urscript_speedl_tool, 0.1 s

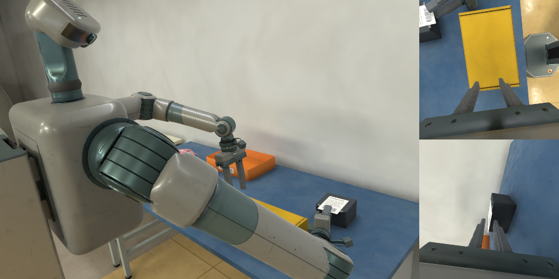R 371 674 1055, 44 4 90, -2 100 -4, 23. L 47 592 1147, 10 99 -10, -72 0 -69, 57. Base. Camera 751, -3 31 95, 99 11 0

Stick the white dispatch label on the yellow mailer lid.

speedl(in_tool([0.002, -0.007, 0.028, 0.00, 0.00, 0.00]), a=5) # right
rq_move(210) # right
speedl(in_tool([0.000, 0.000, 0.000, 0.00, 0.00, 0.00]), a=5) # left
rq_move(141) # left
set_base([0.000, 0.000, 0.00])
